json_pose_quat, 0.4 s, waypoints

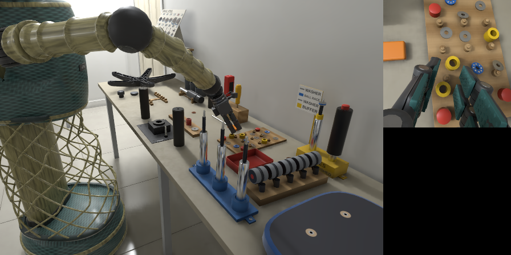R 880 -37 67, 49 9 -87, 19 -98 0, 31. Base. Camera 754 -1142 561, -6 91 -42, 100 6 0
{"arm": {"position": [0.880, -0.037, 0.067], "rotation": [0.024, -0.962, -0.091, -0.255], "gripper": 0.031}, "base": [0.000, 0.000, 0.000]}

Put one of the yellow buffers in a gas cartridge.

{"arm": {"position": [0.879, -0.038, 0.041], "rotation": [0.025, -0.962, -0.092, -0.256]}}
